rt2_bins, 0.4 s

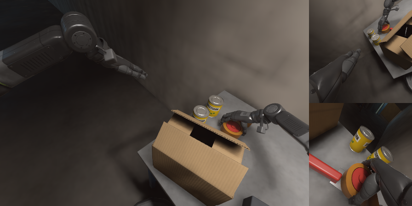R 535 -383 42, 0 0 -100, 60 80 0, 96, tips 15 -14 121, 21 108 123, 4 102 125, -12 98 122, -27 96 106. L 451 154 367, -10 9 -99, -75 65 14, 30, tips 56 -104 74, 26 -143 97, 4 -153 102, -17 -145 98, -40 -122 85. Base. Head 5 47. Camera 72 6 704, 68 6 -73, 9 -100 0

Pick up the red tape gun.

0 128 127 183 128 128 128 20 128 128 128 127 127 128 129 127 128 128 124 129 128 128 128 128 128 128 128 128 128 176 128 128 128 128 128 128 128 128 128 128 128 128 128 128 128 128 128 128 128 128
